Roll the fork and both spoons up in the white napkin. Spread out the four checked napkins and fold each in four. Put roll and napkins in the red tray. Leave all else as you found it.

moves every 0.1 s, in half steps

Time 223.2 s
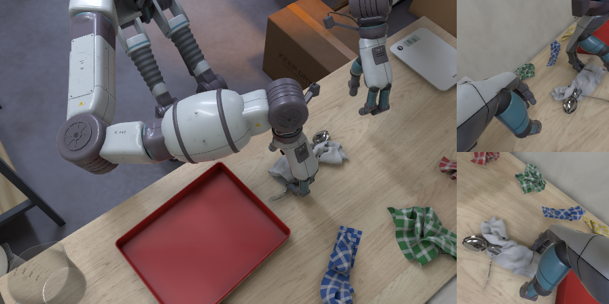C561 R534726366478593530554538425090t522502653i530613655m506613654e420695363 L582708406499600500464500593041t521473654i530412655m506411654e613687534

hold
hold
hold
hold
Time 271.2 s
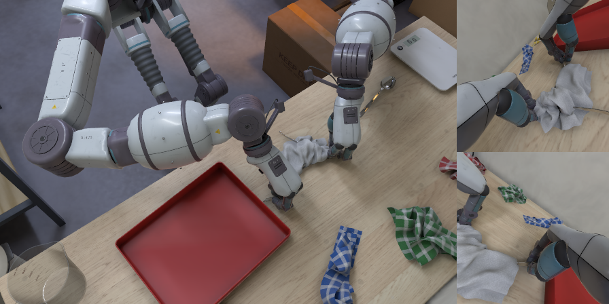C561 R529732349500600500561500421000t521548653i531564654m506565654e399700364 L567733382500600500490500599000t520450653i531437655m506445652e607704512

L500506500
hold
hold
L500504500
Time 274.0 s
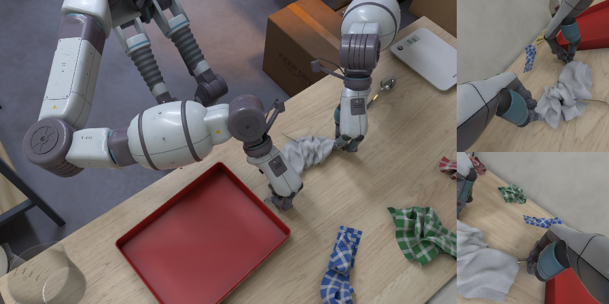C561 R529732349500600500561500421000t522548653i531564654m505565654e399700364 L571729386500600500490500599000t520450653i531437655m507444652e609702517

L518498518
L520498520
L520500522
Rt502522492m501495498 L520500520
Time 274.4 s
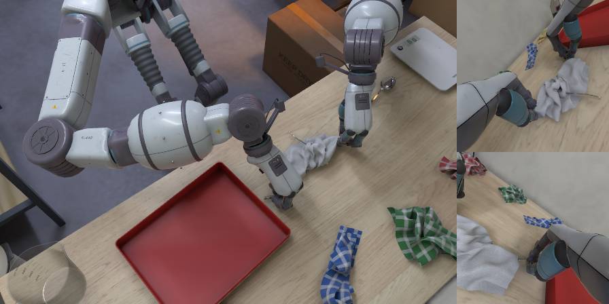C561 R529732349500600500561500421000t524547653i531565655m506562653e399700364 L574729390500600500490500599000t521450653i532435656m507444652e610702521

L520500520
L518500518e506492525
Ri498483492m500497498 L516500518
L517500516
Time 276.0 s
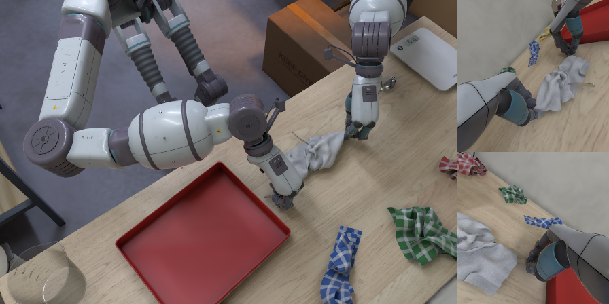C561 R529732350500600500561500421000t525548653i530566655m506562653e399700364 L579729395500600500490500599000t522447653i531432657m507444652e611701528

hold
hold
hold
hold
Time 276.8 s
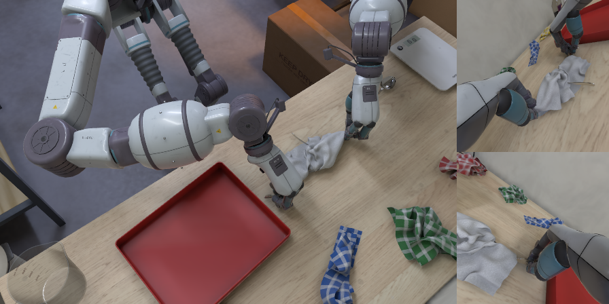C561 R529732350500600500561500421000t524548653i530566655m506562654e399700364 L579729395500600500490500599000t522447653i531432657m507444652e611701528

hold
Rt494521491i499482492
hold
hold
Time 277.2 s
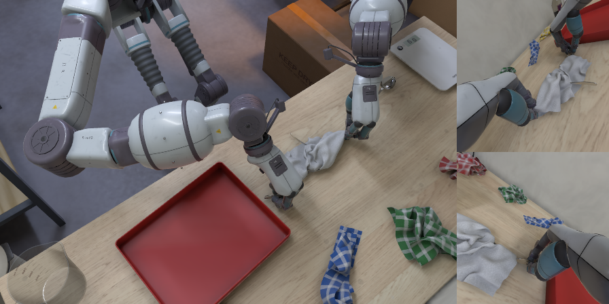C561 R529732349500600500561500421000t523548653i531566655m505562654e399700364 L579729395500600500490500599000t522447653i531432657m507444652e611701528

hold
hold
Rt499520492m501496498
hold
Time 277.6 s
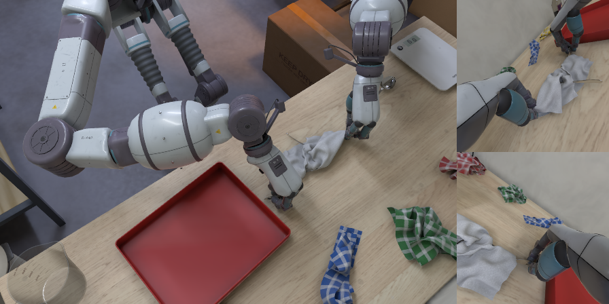C561 R529732349500600500561500421000t520549652i531566655m506563654e399700364 L580729395500600500490500599000t522447653i531432656m507444652e611701528

hold
hold
hold
hold
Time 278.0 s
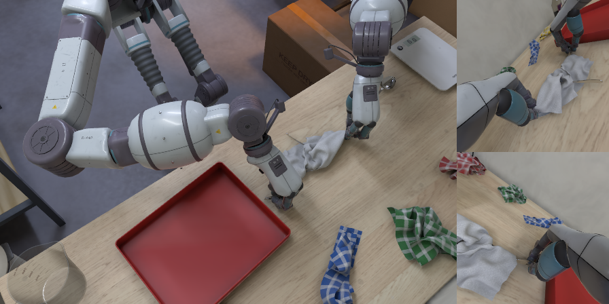C561 R529732349500600500561500421000t520549652i531566655m506563654e399700364 L580729395500600500490500599000t522447653i531432656m507444652e611701528

Rt500520492m500497498
hold
hold
hold
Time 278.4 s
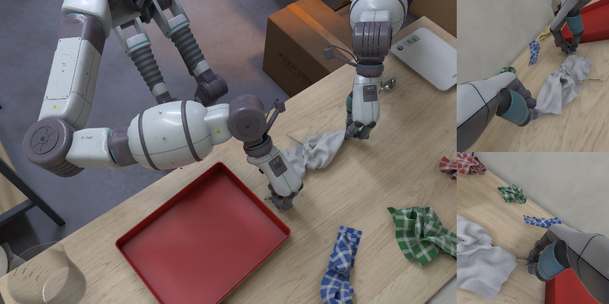C561 R529732349500600500561500421000t520549652i531566655m506564654e399700364 L580729395500600500490500599000t522447653i531432656m507445652e611701528

hold
hold
hold
Rt501520492i498481492
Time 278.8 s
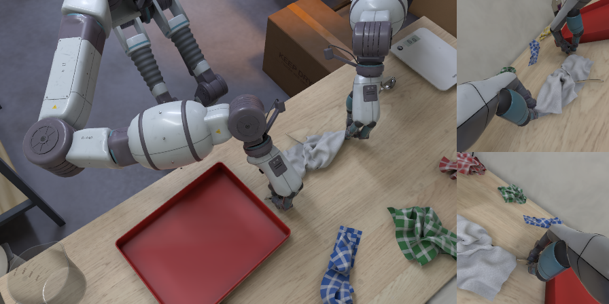C561 R529732349500600500561500421000t520549652i531566655m506564654e399700364 L580729395500600500490500599000t522447653i531432656m507445652e611701528

hold
hold
hold
hold
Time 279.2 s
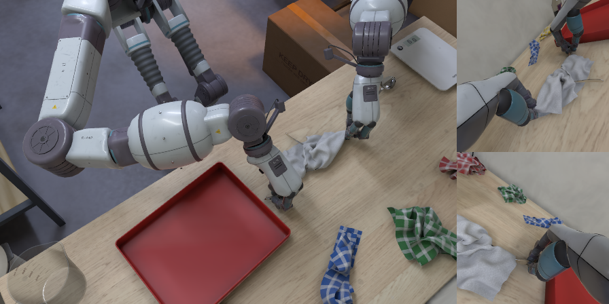C561 R529732349500600500561500421000t520549652i531566655m506564654e399700364 L580729395500600500490500599000t522447653i531432656m507445652e611701528

hold
hold
Rt502520492
hold
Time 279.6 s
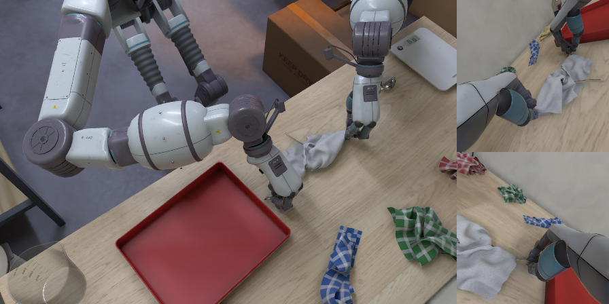C561 R529732349500600500561500421000t520549652i531566655m506564654e399700364 L580729395500600500490500599000t522447653i531432656m507445652e611701528

hold
hold
hold
hold
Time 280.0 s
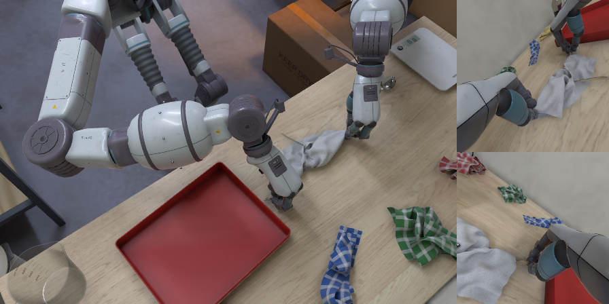C561 R529732349500600500561500421000t520549652i531566655m506564654e399700364 L580729395500600500490500599000t522447653i531432656m507445651e611701529

hold
hold
Rt503520493m501495498
hold
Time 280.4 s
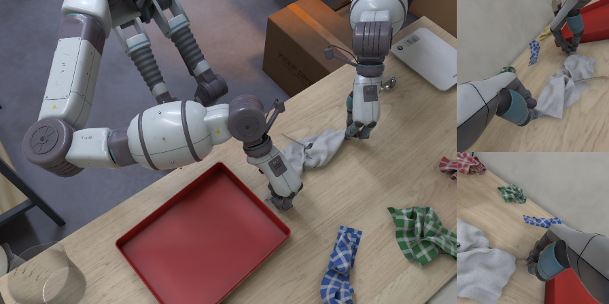C561 R529732349500600500561500421000t520549652i531566655m506564654e399700364 L580729395500600500490500599000t522447653i531432656m507445651e611701528

hold
hold
hold
Rt504520492
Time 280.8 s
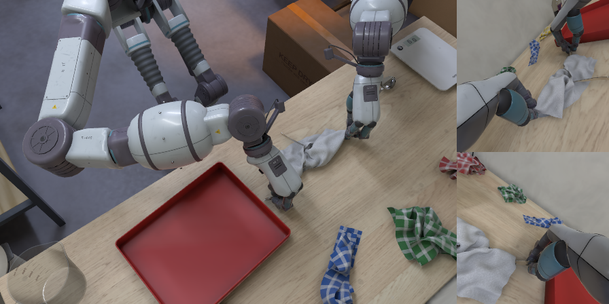C561 R529732349500600500561500421000t520549653i531566655m506564654e399700364 L580729395500600500490500599000t522447652i531432656m507445651e611701528

hold
hold
hold
hold
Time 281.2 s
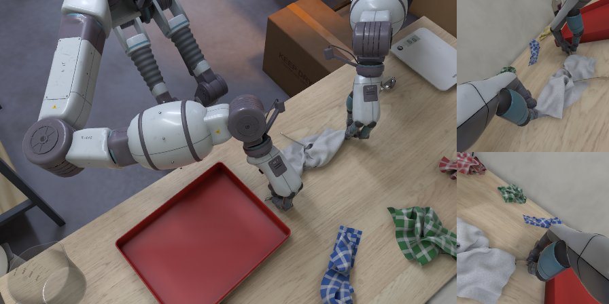C561 R529732349500600500561500421000t520549652i531566655m506564654e399700364 L580729395500600500490500599000t522447652i531432657m507446651e611701528

hold
hold
hold
hold
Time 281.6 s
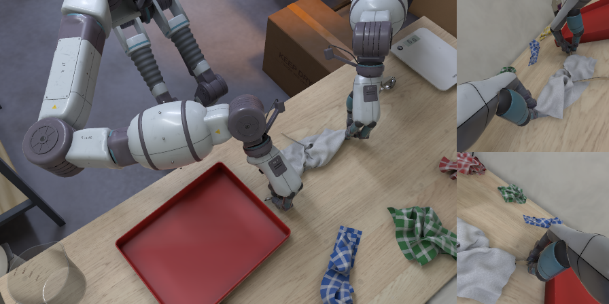C561 R529732349500600500561500421000t520549652i531566655m506564654e399700364 L580729395500600500490500599000t522446652i531432656m507446651e611701528

hold
Rt505520492i498481491
hold
hold
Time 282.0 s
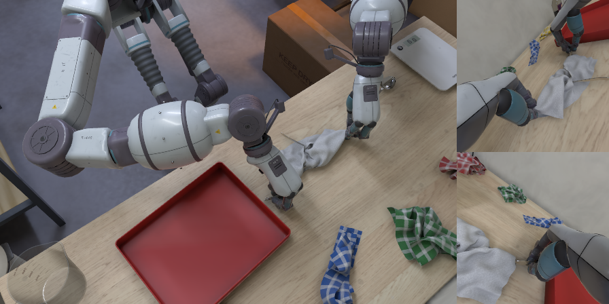C561 R529732349500600500561500421000t520548652i530565655m506564654e399700364 L580729395500600500490500599000t522446652i531432656m507446651e611701528

hold
hold
hold
hold
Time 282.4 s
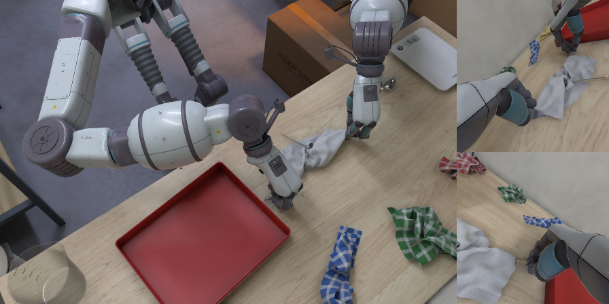C561 R529732349500600500561500421000t520548652i530565654m506564654e399700364 L580729395500600500490500599000t522446652i531432656m507446651e611701528

hold
hold
hold
hold
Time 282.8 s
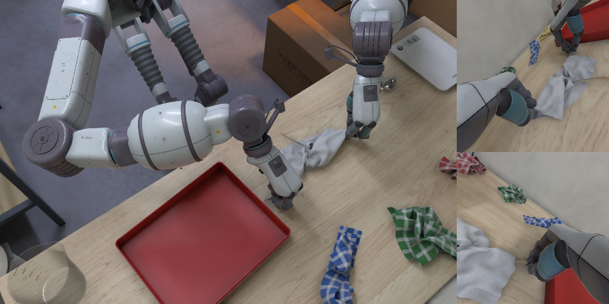C561 R529732349500600500561500421000t520548652i530565654m506564654e399700364 L580729395500600500490500599000t522446652i531432656m507446651e611701528

Rt506521492m500496498
hold
hold
hold
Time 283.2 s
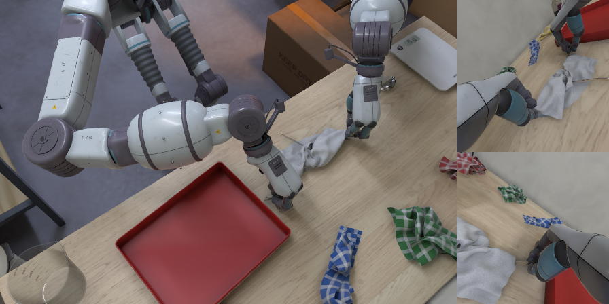C561 R529732349500600500561500421000t520548652i530565654m506564654e399700364 L580729395500600500490500599000t522446652i531432656m507446651e611701528

hold
hold
Rt507525490i499479490m500495497
R500500500502498500500t508529487i498476488m500493496
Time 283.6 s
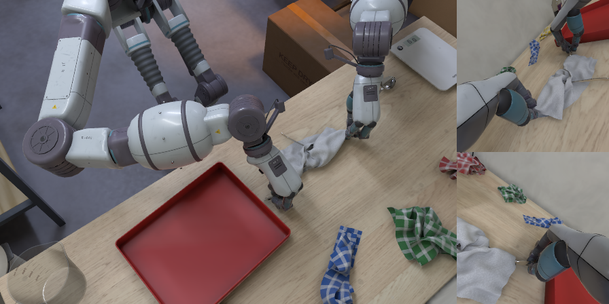C561 R529732349500600500561500421000t520548652i529565654m506564654e399700364 L580729395500600500490500599000t522446652i531432656m507446651e611701528

R500500500504498502500t509530486
R500500498504500504500 L502500500
R500498498506500505500t508530487i498475488 L502500502
R500498500506500505500 L502500502
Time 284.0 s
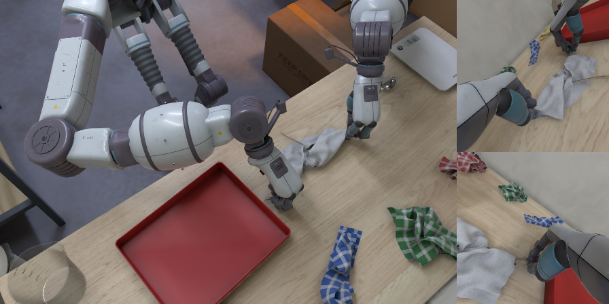C561 R529732349498600502561503421000t521549652i531565655m505564654e400700364 L580729395500600500490500599000t522446652i531432656m507446651e611701529

R500498500506500505500 L502500502
R502500500508500505500 L502500502
R502500498508500505500 L502500502
R500498498507500507500 L502500502
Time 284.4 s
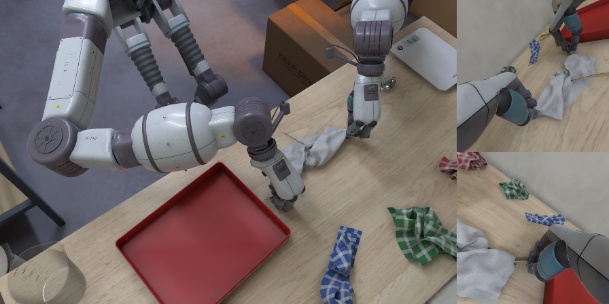C561 R529732349494600507561510421000t521549652i531565655m505564654e402699363 L580729396500600500490500599000t522446652i531432656m507446651e611701529

R500498498507500507500 L504500502
R502498498509500507500
R502498498509500507500 L502500502
R500498498507500507500e510490499 L502500502
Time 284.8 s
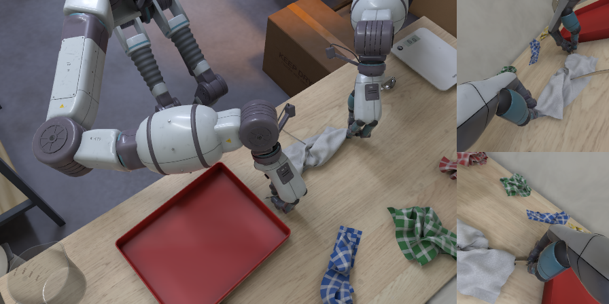C561 R529732349489598514560518422000t521549652i531565655m505564654e406698363 L581729396500600500490500599000t522446652i531432656m507446651e611701530

R500498498508500505500 L504500502
R500498500508500505500
R500500498507500507500 L502500504
R502500498507498507500
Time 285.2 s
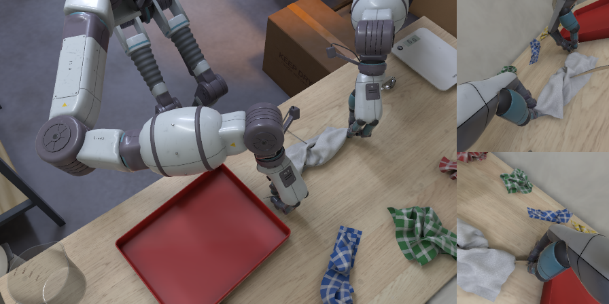C561 R528732349485597519559524423000t521549652i531565655m505564654e408697363 L581729397500600500490500599000t522446652i531432656m507446651e611701530

R502498498508498505500 L502500502
R500498498506500503500 L502500500
R498498498504500502500 L504500502
R500500500504500502500i498474487
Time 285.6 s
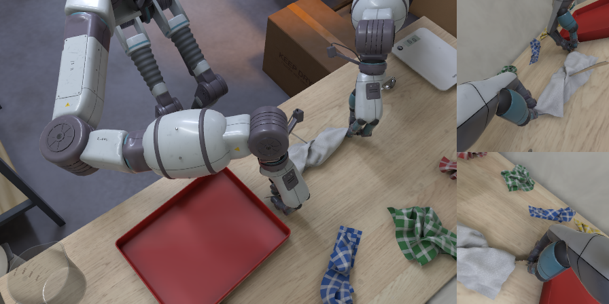C561 R528731349482596523559529425000t521549652i531565655m505563654e410696363 L582729397500600500490500599000t522446652i531432656m507446651e611701531

R500500500504500502500
hold
hold
hold
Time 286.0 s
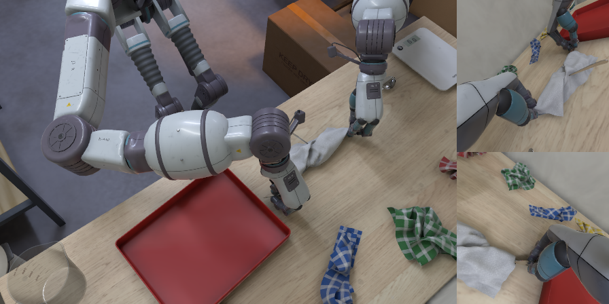C561 R528731349481595524559531425000t521549652i530565655m505563654e411696363 L582729397500600500490500599000t522446652i531432656m507446651e611701531

hold
hold
hold
hold
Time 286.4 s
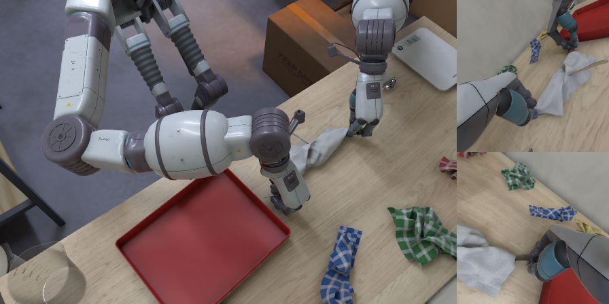C561 R528731349481595524559531425000t521549652i530565655m505563654e411696363 L582729397500600500490500599000t522446652i531432656m507446651e611701531

hold
hold
hold
hold
